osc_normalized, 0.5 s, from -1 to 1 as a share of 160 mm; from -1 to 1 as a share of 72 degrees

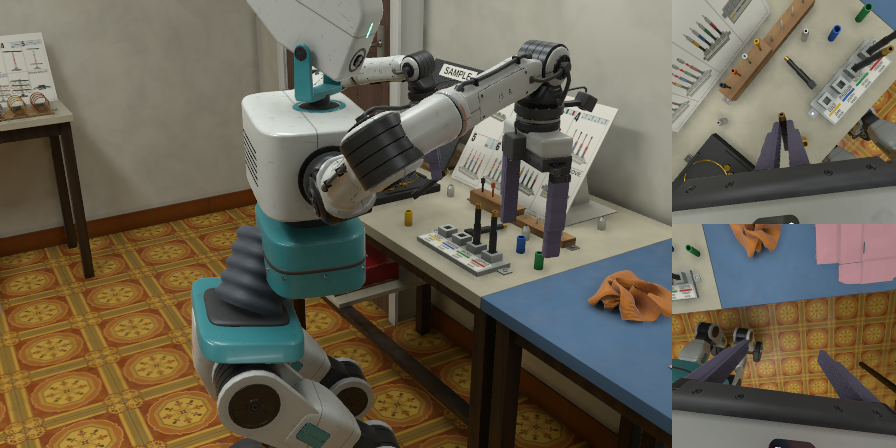R 306 -405 242, 0 0 -100, 0 -100 0, 128. L 402 226 120, 17 -8 -98, -45 -89 0, 12. Base. Camera -241 -1393 718, 22 90 -39, 97 -24 -2

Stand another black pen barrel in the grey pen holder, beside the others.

[0.000, 0.000, 0.000, 0.000, 0.000, 0.000, -1.00, 0.004, -0.503, 0.097, -0.218, -0.260, -0.328, 1.00, 0.000, 0.000, 0.000]
